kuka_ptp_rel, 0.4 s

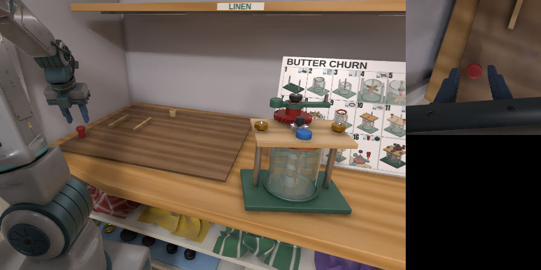R joints -97 12 -74 118 11 39 4, 462 210 77, 33 8 -94, 25 -97 1, 41. Torso joints 394. Base. Camera -259 -333 390, 89 17 -42, 19 -98 0

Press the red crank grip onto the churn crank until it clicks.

PTP_REL {A1 6.92, A2 -0.61, A3 6.23, A4 1.49, A5 3.98, A6 -2.16, A7 -11.56}
